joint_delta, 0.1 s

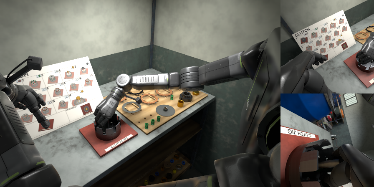R joints 52 21 -52 53 103 -61 -116, 581 -70 805, 42 33 -85, -36 92 18, 9, tips 15 30 125, 15 65 126, 6 45 62, -10 43 56, -22 42 51. L joints 57 20 -20 75 57 -89 0, 593 148 1013, -17 -30 -94, -87 49 0, 96, tips 15 12 123, 21 -106 124, 4 -106 125, -13 -107 122, -28 -104 102. Torso joints 322. Base. Camera 132 371 1349, 41 -74 -52, -87 -50 2

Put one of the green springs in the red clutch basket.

R504516496536497502528501t500500500i500499500m500500501r500500500l500500500 L500500500501500500501500 B500500500
